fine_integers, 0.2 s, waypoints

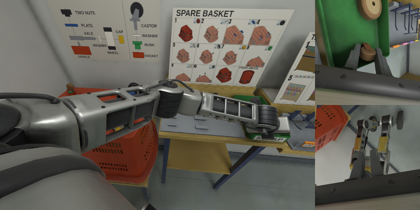R 325 -222 971, -28 46 -84, -10 -89 -45, 13. L 602 -138 817, 59 -38 -71, 12 -83 55, 30. Base. Head 35 44. Camera 107 47 1248, 59 41 -69, 57 -82 0
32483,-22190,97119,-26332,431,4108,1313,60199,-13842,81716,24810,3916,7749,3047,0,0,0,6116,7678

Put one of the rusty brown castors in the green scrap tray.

32464,-22182,97120,-26324,445,4089,1313,60202,-13832,81734,24808,3917,7753,4447,4,-1,0,6097,7682
